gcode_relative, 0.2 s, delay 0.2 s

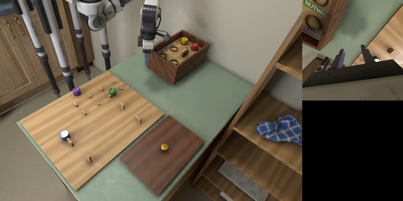R 570 27 149, 0 0 -100, 66 -75 0, 50. Base. Camera 1053 -613 770, -37 54 -76, 78 62 7

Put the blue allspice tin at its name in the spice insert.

G91 G1 X-2.2 Y-55.8 Z-6.0 A-0.2 B0.1 C-3.1 S49.6
